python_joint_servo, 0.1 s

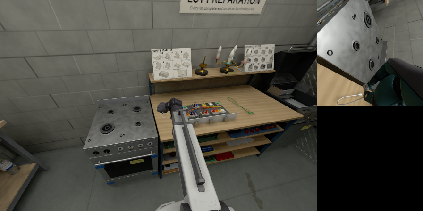R joints 10 95 68 28 -57 -94, 725 -53 201, 50 -32 -81, 45 89 -7, 0, tips 13 41 123, 16 62 122, 7 33 72, -8 29 65, -17 31 58. Torso joints 692. Base. Camera 38 151 825, 77 -18 -61, -23 -97 0
arm.servo_j([0.173, 1.657, 0.068, 0.486, -0.990, -1.637])
arm.gripper.move(0.000)
arm.move_thumb(0.013, 0.041, 0.123)
arm.move_index(0.016, 0.062, 0.122)
arm.move_middle(0.007, 0.033, 0.072)
arm.move_ring(-0.008, 0.029, 0.065)
arm.move_little(-0.017, 0.031, 0.058)
torso.move(0.692)
base.move(0.000, 0.000, 0.000)

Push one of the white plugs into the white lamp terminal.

arm.servo_j([0.189, 1.604, 0.055, 0.536, -0.994, -1.704])
arm.move_thumb(0.014, 0.050, 0.120)
arm.move_index(0.017, 0.056, 0.121)
arm.move_middle(0.007, 0.033, 0.073)
arm.move_ring(-0.009, 0.030, 0.064)
arm.move_little(-0.016, 0.031, 0.058)
